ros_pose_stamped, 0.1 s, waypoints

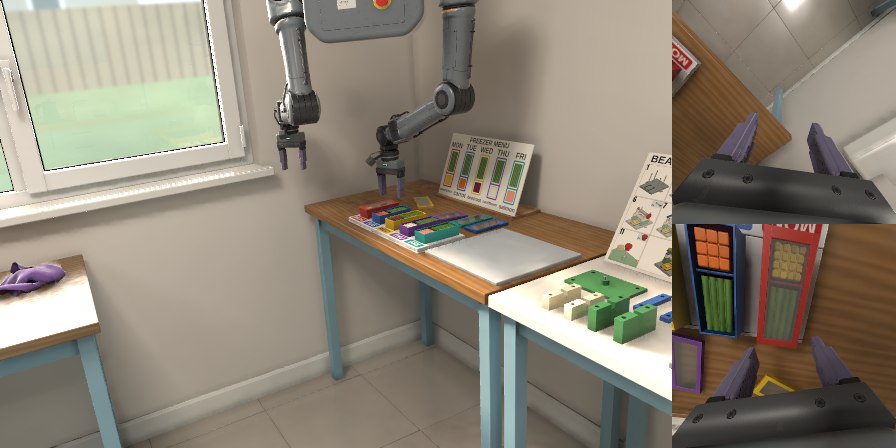R 294 7 879, 0 0 -100, 51 86 0, 70. L 285 360 994, 0 0 -100, 18 98 0, 66. Base. Camera -1653 -278 1400, 92 24 -30, 22 -97 -9
right_pose: {position: {x: 0.2937, y: 0.0074, z: 0.8793}, orientation: {x: 0.267, y: 0.964, z: 0.001, w: 0.001}}
right_gripper: {position: 0.0704}
left_pose: {position: {x: 0.2849, y: 0.3597, z: 0.9935}, orientation: {x: 0.089, y: 0.996, z: 0.000, w: 0.001}}
left_gripper: {position: 0.0664}
base: {forward: 0.0000, left: 0.0000, turn_left: 0.000}

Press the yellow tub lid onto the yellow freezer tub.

right_pose: {position: {x: 0.3591, y: -0.0485, z: 0.8771}, orientation: {x: 0.052, y: 0.999, z: -0.002, w: -0.002}}
right_gripper: {position: 0.0764}
left_pose: {position: {x: 0.2849, y: 0.3598, z: 0.9935}, orientation: {x: 0.089, y: 0.996, z: 0.002, w: -0.002}}
base: {forward: -0.0001, left: 0.0003, turn_left: 0.000}
